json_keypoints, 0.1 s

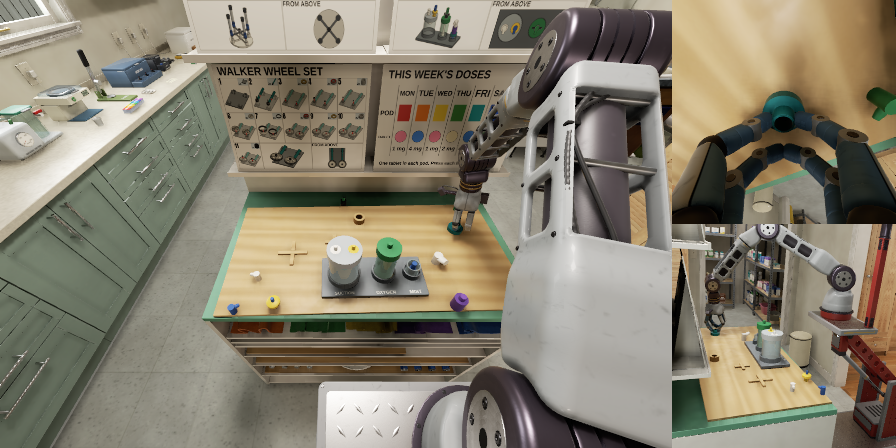R 774 -237 45, -10 -18 -98, 87 -49 0, 19, tips 18 -18 146, 18 17 146, -18 5 141, -18 -6 141. Base. Head 0 47. Camera 206 190 657, 68 0 -73, 0 -100 0
{"arm": {"points": [785.8, -215.6, 162.0, 756.5, -227.3, 44.6, 790.6, -246.5, 44.5], "thumb": [18.5, -17.8, 145.9], "index": [18.4, 17.3, 145.7], "middle": [-18.4, 4.7, 141.0], "ring": [-18.4, -6.1, 141.4]}, "base": [0.0, 0.0, 0.000], "head": [0.002, 0.822]}

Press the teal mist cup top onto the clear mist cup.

{"arm": {"points": [784.8, -214.6, 169.0, 762.0, -230.0, 51.6, 783.0, -241.8, 51.5], "thumb": [18.5, 5.2, 135.9], "index": [18.4, -13.7, 130.7], "middle": [-18.4, -13.3, 132.0], "ring": [-18.4, 12.0, 132.4]}}
